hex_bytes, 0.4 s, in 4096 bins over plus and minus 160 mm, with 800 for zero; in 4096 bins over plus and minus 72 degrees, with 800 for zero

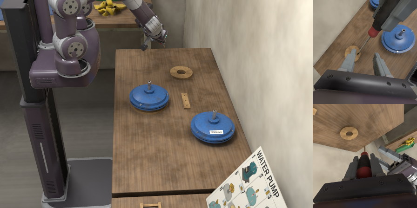R 33 801 1532, 18 69 70, -90 -16 40, 31. L 16 828 1625, 53 76 -38, -80 30 -52, 48. Base. Camera 1080, 1 61 79, 100 -2 0

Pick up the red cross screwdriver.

98A8AE7AE7A0997309FC24FC9948C69288114D07C3800800800
